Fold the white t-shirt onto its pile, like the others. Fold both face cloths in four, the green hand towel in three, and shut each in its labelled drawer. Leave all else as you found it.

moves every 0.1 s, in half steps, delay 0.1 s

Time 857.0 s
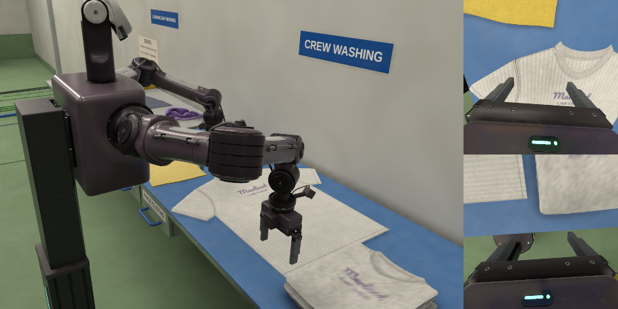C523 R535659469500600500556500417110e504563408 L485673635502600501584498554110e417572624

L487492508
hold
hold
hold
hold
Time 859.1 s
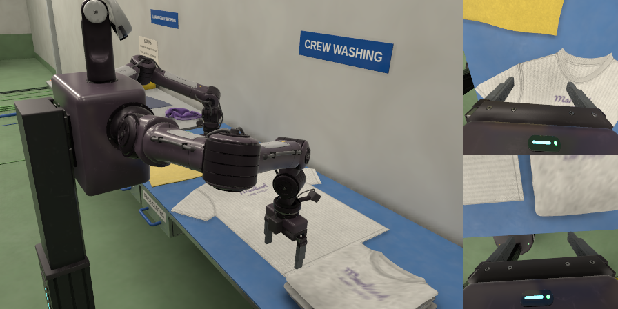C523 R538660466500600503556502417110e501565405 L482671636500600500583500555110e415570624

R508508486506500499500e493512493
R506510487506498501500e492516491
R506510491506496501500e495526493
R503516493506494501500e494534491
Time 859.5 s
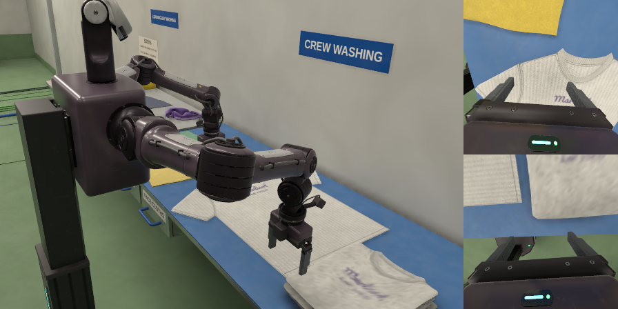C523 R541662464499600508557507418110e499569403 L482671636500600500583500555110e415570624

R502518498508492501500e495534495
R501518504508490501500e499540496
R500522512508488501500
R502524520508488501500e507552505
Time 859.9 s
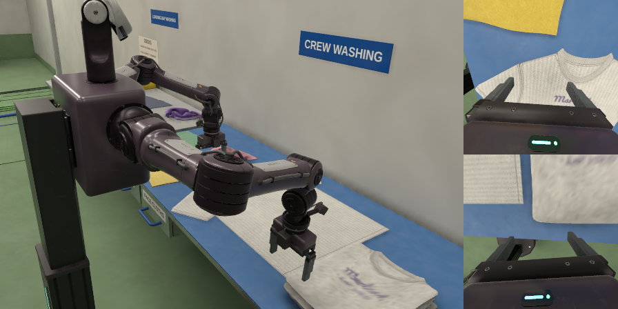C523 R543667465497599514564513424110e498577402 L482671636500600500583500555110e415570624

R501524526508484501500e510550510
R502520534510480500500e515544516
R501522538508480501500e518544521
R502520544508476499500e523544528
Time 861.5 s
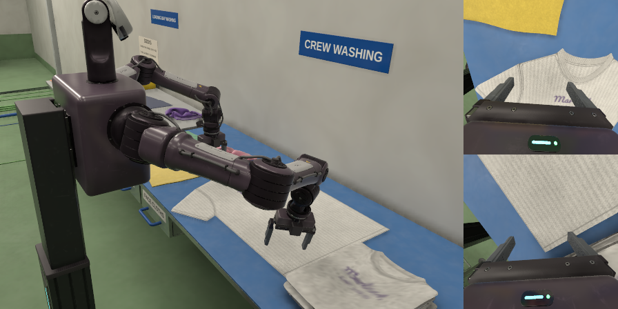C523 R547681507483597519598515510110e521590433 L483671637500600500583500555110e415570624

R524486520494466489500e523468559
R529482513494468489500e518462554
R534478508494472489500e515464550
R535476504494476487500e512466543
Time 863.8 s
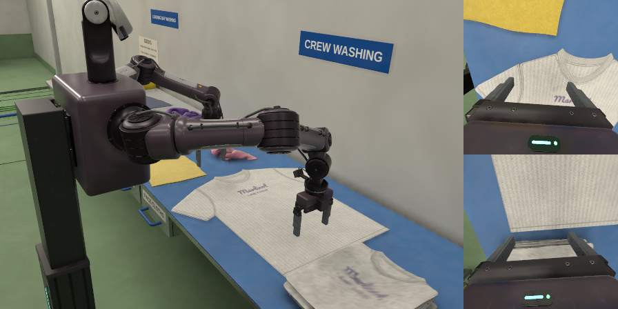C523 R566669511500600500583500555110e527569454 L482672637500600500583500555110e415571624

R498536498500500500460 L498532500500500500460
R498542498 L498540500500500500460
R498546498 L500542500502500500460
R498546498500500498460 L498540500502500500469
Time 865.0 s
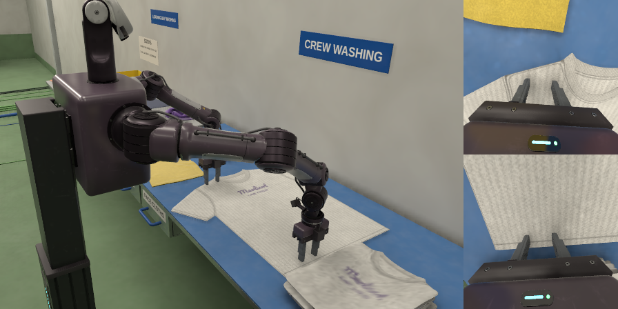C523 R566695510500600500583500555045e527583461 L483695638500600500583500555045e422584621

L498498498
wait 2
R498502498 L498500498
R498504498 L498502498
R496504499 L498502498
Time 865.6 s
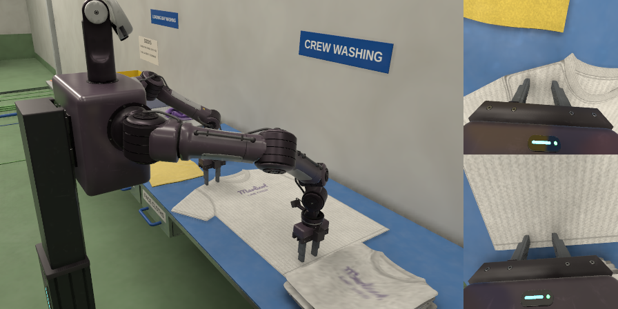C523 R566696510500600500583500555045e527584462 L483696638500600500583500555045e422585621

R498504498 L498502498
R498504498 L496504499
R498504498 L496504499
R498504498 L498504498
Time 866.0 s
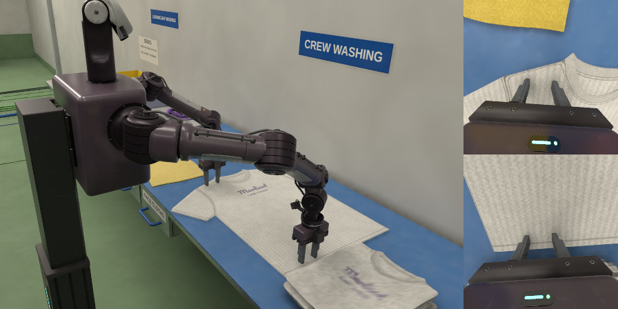C523 R566697510500600500583500555045e527584462 L483697638500600500583500555045e422585621

R498504498 L498504498
hold
hold
hold
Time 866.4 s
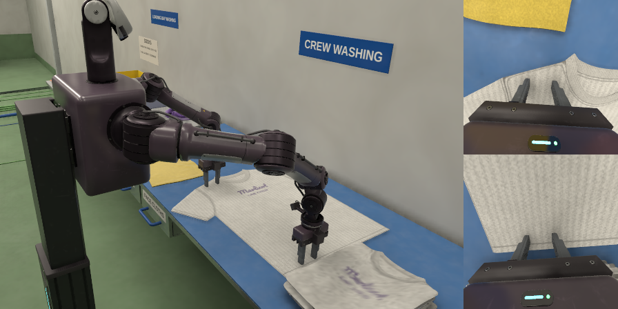C523 R566698510500600500583500555045e527585462 L483698638500600500583500555045e423586621

R498502498 L498500498
R498504498 L498502498
hold
L498502498
R498506498 L498504498
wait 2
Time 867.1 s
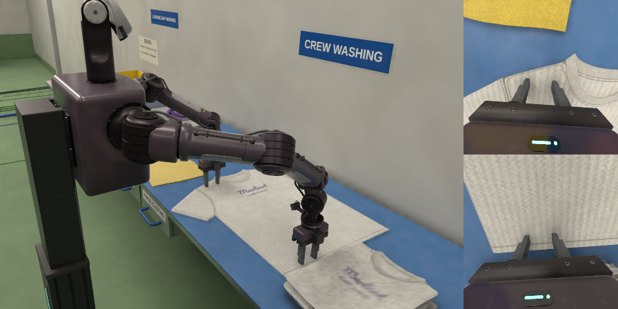C523 R566698510500600500583500555045e527585463 L483698638500600501583500555045e423586621

L498504498
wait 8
R498504498500500500490 L498504498500498500490
R498504498500500500490 L498504498500498500490
R498506498500500500490 L498504498500500500490
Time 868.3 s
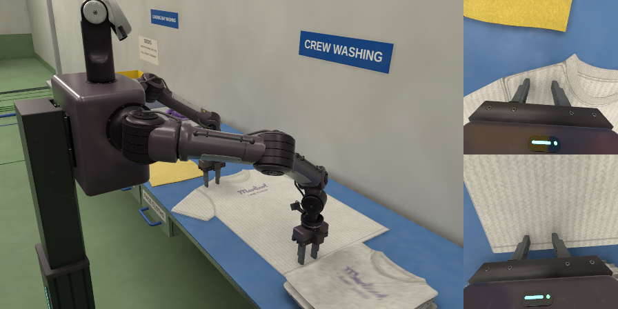C523 R566698510500600500584500555045e527585463 L483698638500600500583500556045e423586621

L498504498500500500490
R496506499500500500490 L498504498500500500490
R496506499500500500490 L498504498500500500490
R495506497500500500490 L498504498500500500490
hold
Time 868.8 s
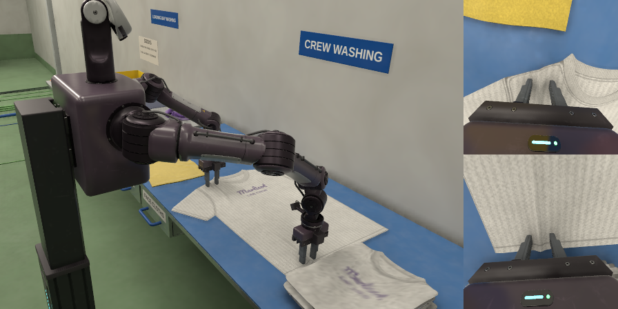C523 R566698511500600500584500555030e527585463 L483698638500600500583500556030e423586621

R497506496498500500490 L496504501500500500490
R497506496498500500490 L496504501500500500490
R495506497500500500492 L496506499500500500492
R495506497500500500492 L496504499500500500492
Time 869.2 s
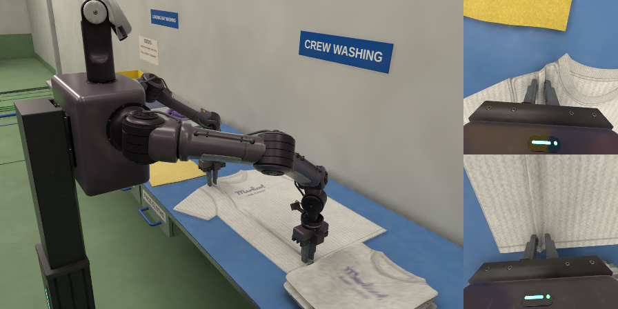C523 R566698511500600500584500555016e527585463 L483698638500600500583500555015e423586621

R497506496500500500492 L496504499500500500492
hold
R495506497498500500493 L498506500500500502495
L498506500
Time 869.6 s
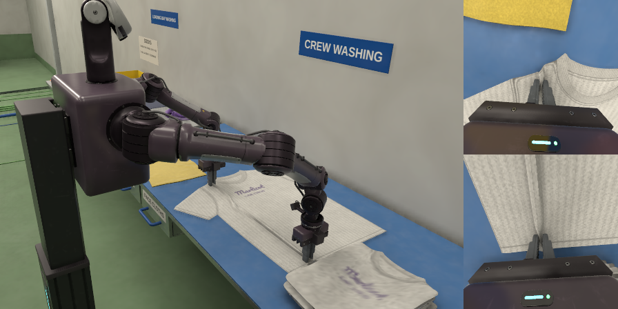C523 R566698510500600500584500555005e527585463 L483698638500600500583500555006e423586620

L498504500500500500500
hold
hold
R498508498
hold
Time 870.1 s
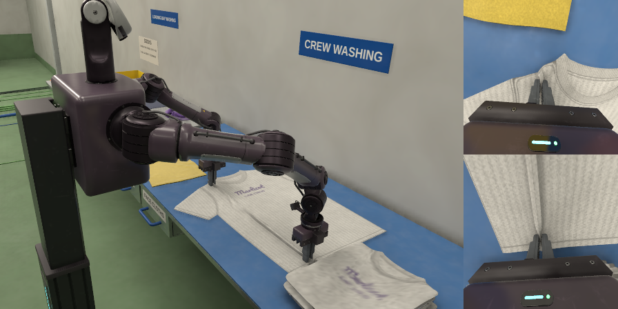C523 R566698510500600500584500555005e527585463 L483698638500600500583500555004e423586620

hold
R495506497
hold
hold
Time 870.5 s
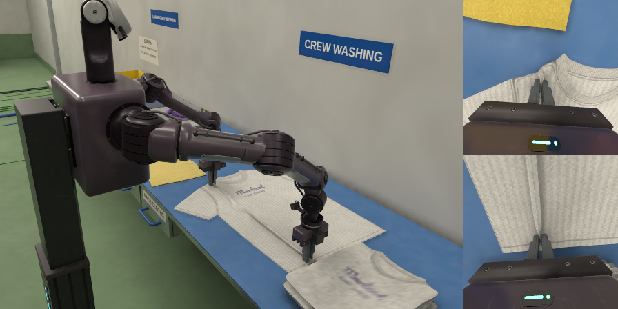C523 R566698510500600500584500555005e527585463 L483698638500600500583500555004e423586620

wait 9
L496504499
hold
hold
hold
hold
hold
hold
hold
hold
L496506501
hold
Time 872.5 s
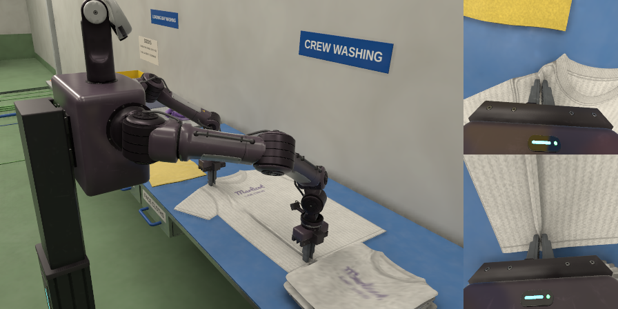C523 R566698510500600500584500555005e527585463 L483698638500600500583500555004e423586621

hold
hold
L496504501
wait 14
R495492497 L496492501
R497478496 L496478501
R498460498 L496460501
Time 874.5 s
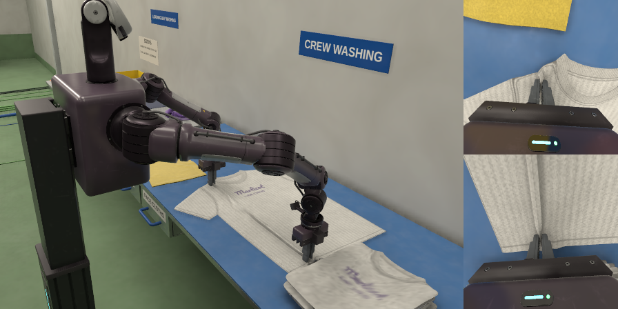C523 R566697510500600499584500555005e527584462 L483697638500600500583500555004e422585621

R495448497502498500500 L496448499
R497444496 L496444499502500498500
R500444498502500498500 L495446497504500497500
R500444500503500495500 L498446500504500497500
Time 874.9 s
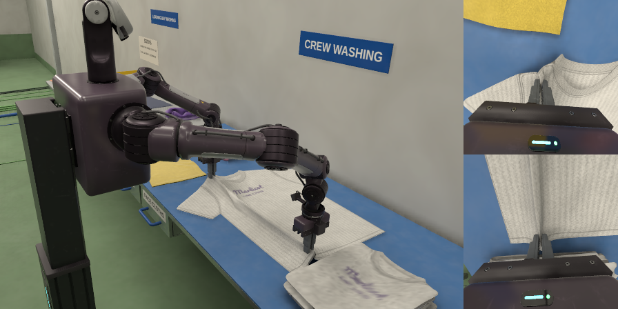C523 R566687510500600500583500556005e527579457 L483687638501600501583499555004e419580623

R500446498503500495500 L500446502503500495500
R500446500503500495500 L500446500503500493500
R500446500503500495500e497472484 L498446500503500493500
R500446498505500493500e496470487 L498446500505500495500
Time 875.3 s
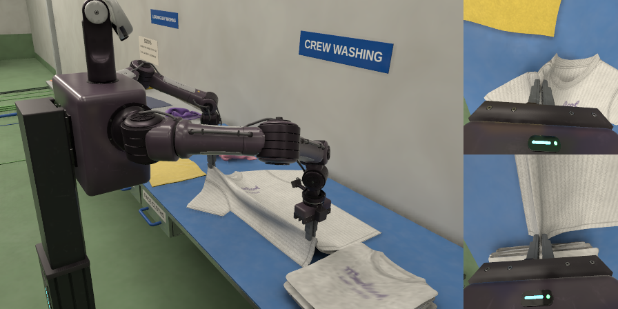C523 R566675510504600503583495555005e527574451 L483675638505600503583494555004e413574625

R500446498505500493500e495478483 L498446500505500495500e486474502
R500446498503500495500 L498444500503500495500e490468500
R500448498503500495500 L500446500503500493500
R500458500503500495500 L500460500503500495500
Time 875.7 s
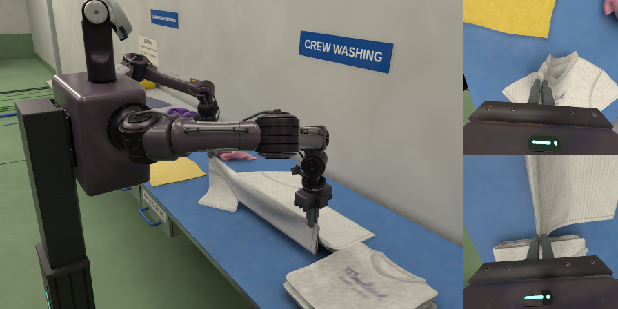C523 R567663510509599506583489555005e525568446 L483663639509599506583489555004e408568626

R500470500 L498472500502500498500
R498486500 L498486498
hold
hold
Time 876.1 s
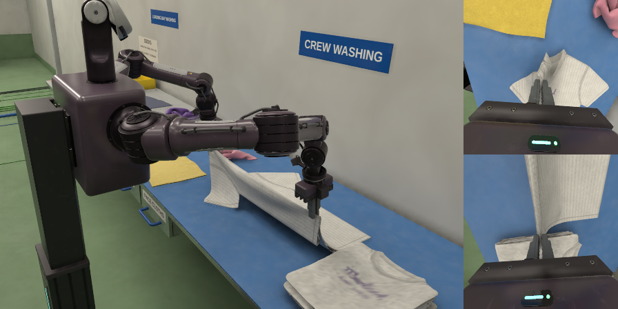C523 R567657511511599508583487555005e524565443 L483657639511599508583486555004e405565627

R498498498
hold
hold
hold
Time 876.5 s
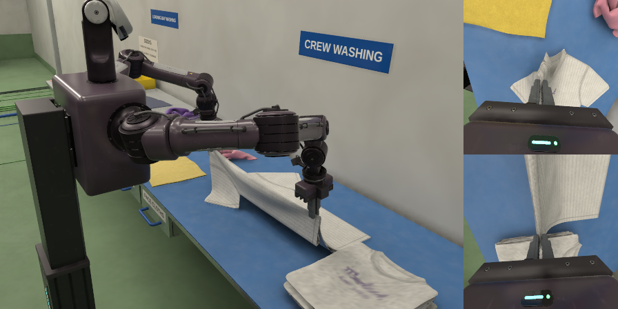C523 R567657511511599508583487555005e524565443 L483657639511599508583486555004e405565627

L498498500
hold
hold
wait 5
R498482498501500496500 L498482498504500497500
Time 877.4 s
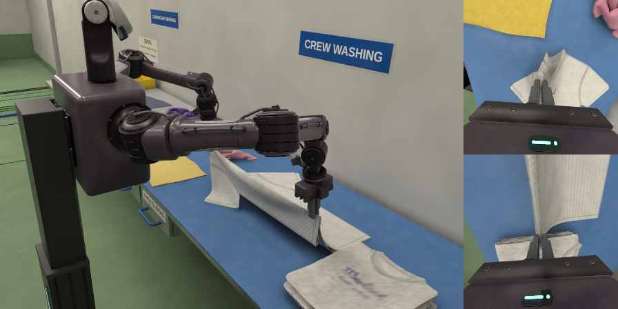C523 R567657511511599508583487555005e524565443 L484657639511599508583487555004e405565627

R500466498503500493500 L498464498505500495500
R498448498505500493500 L498448498505500491500
R498438498506500491500 L498438500505500491500
R500434500506500491500 L498434500506500491500
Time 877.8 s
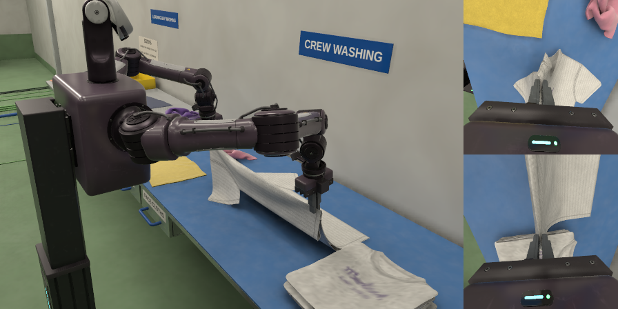C523 R567650511514598510582483555005e523564440 L484650639515598510582482554004e401563627

R500434500506500491500 L500434500506500491500
R500434500506500491500e490476488 L500434500506500491500
R500436500506500491500e490478490 L500436500506500491500
R498434500506500491500 L500434500506500491500e483476495
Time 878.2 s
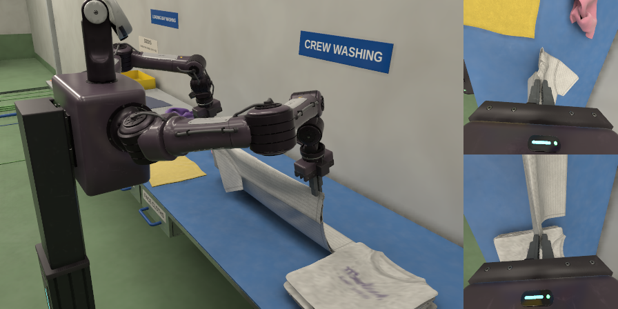C523 R568636511522596515580473553005e520559434 L484636639522596515580473553004e395559627

R498434500504500489500e490478492 L498434500506500491500e484468493
R498432500504500489500e488470492 L498434498506500491500e486468490
R498434498506500491500e488476492 L498434498506500491500e486472490
R500434498506502491500e488480492 L498434500506500491500e488470488
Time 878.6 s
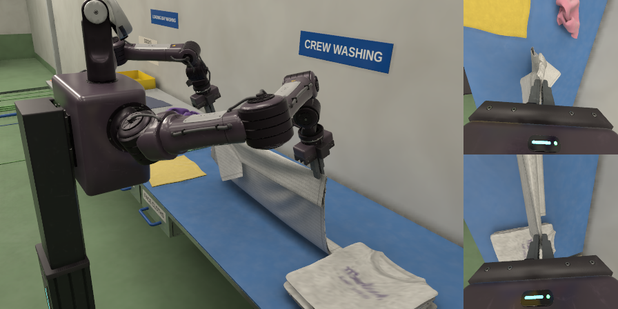C523 R568621511529594519578465552005e517555430 L484621639529594520578465552004e390553626

R500434500506500491500e487472494 L498434500506500491500e488470488
R498434500505500491500e487472496 L498434498506500491500
R496434499505500491500e485472497 L498434498505500493500e492474489
R496434499505500493500e483470497 L498434498505500493500e493468485
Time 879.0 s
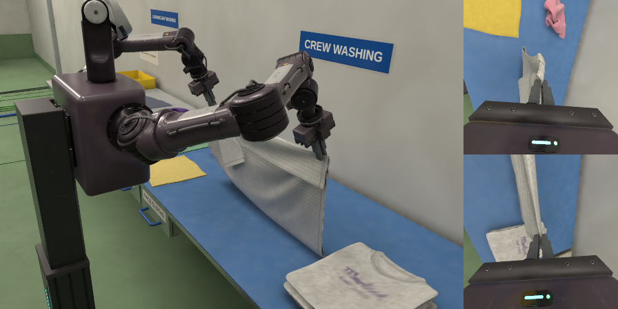C523 R568605511537590524575456550005e513548427 L484605639537590524575456550004e385546623

R498432498505500493500e486476499 L498434498507500493500e492474487
R497434496505500491500e489482498 L495434497507500493500e492478487
R495434497506500491500e485478497 L495432497505500491500e489470484
R493434497507500493500e481470497 L495434497505500491500e491472483
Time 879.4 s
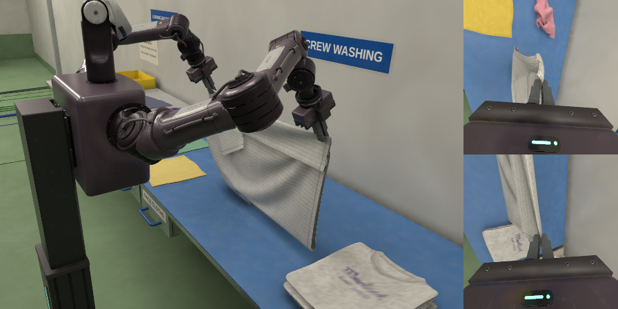C523 R568592511541587527572451548005e510544426 L484592639541587528573451548004e382542620

R493432497505500493500 L493434495505500493500e494480487
R493434497505500491500 L493434497507500493500e496484489
R495434497505500491500 L495434497506500491500e496484491
R495434495505500493500 L495434497505500491500e496484491
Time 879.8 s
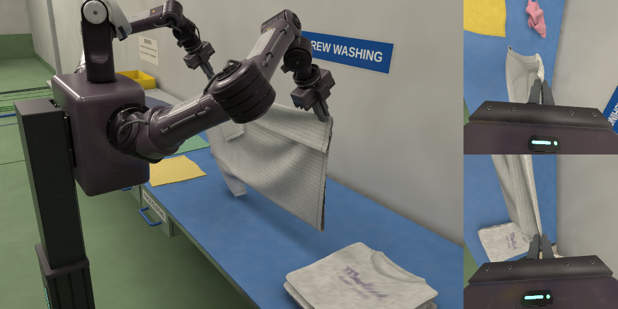C523 R567575511547582531569443546005e506538424 L483575639547582532569443545004e379536617

R493436495505500493500 L493436497505500493500
R493448497505500493500 L493448495505500495500
R495466497503500495500 L495464497503498495500
R498482498 L498482498
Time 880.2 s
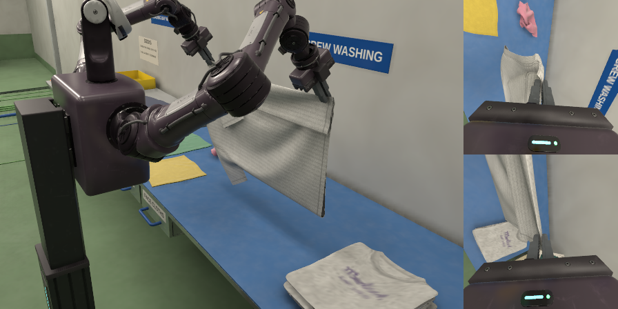C523 R566563510551579534566439544005e504536424 L482563638551579534566439543004e378533615

hold
hold
hold
hold
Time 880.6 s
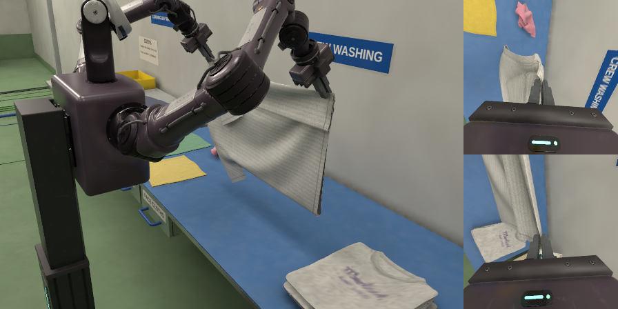C523 R566562510551579534566438544005e504536424 L483562638551579535565438544004e378533614

hold
hold
hold
R498498498
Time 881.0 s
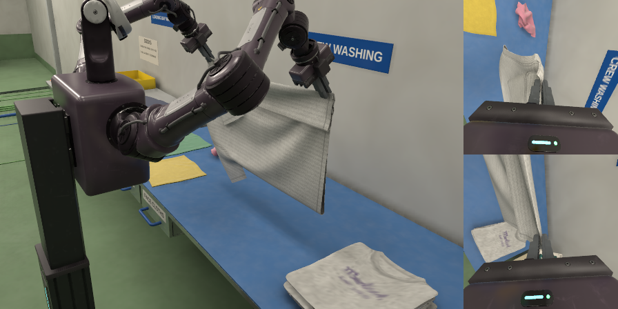C523 R566562510551579534565438544005e504536424 L482562638551579535565438544004e378533615

hold
hold
hold
hold
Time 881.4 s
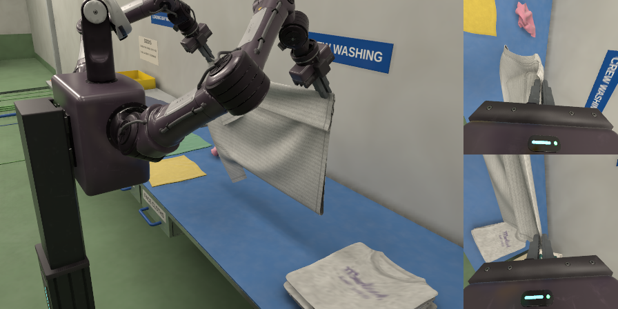C523 R566562510551579534565438544005e504536424 L483562638551579535565438544004e378533615

hold
hold
hold
hold
hold
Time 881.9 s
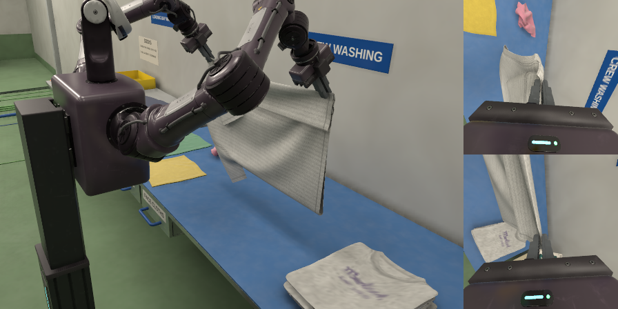C523 R566562510551579534565438544005e504536424 L483562638551579535565438544004e378533615

B498500500
B491500500
B480500500
B467500500
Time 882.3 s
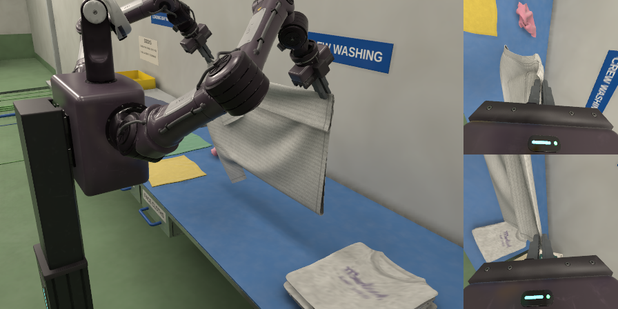C523 R565563509551579534566439544005e502536423 L482563637551579534566439544004e377533614

B457500500
B448501500
B442501500
B439501500
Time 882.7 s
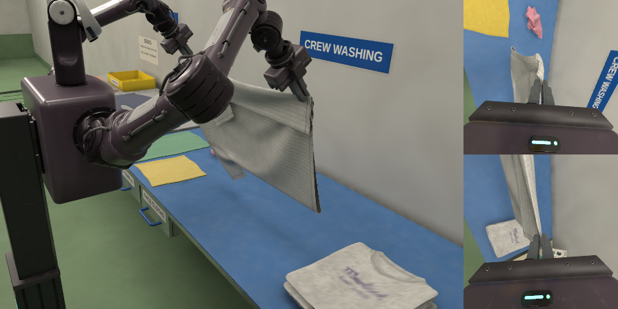C523 R546562497551579534565438544005e487536413 L463561625551578535565438544004e361533604

B438501500
B439501500
B443501500
B449500500
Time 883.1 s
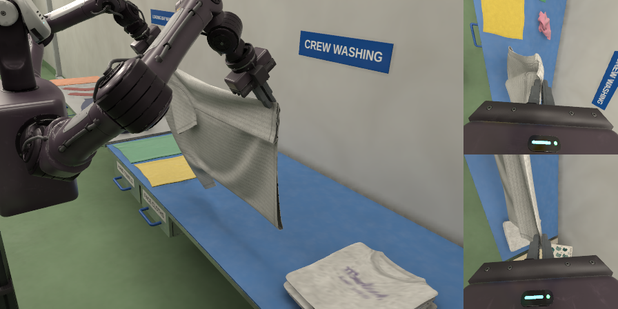C523 R524562482551579534565438544005e464536398 L440562610551579535565438544004e339533588

B457500500
B466500500
B477501500
L503502504 B489500500
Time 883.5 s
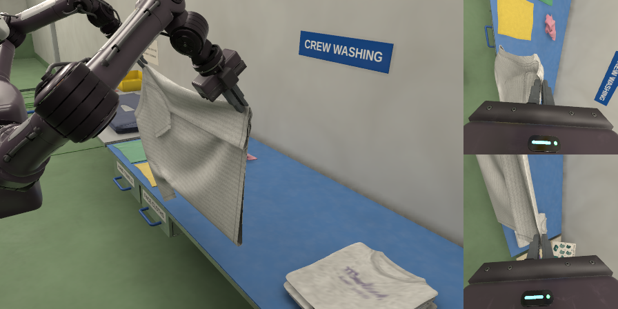C523 R508562472552579534565438544005e448536388 L425562599551578535565438544004e322533577

hold
hold
hold
hold
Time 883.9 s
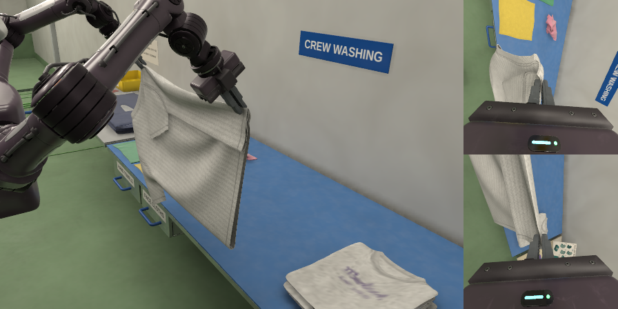C523 R509562472551579534566439544005e445536386 L425563600551579534566439544004e320533576

hold
hold
hold
hold
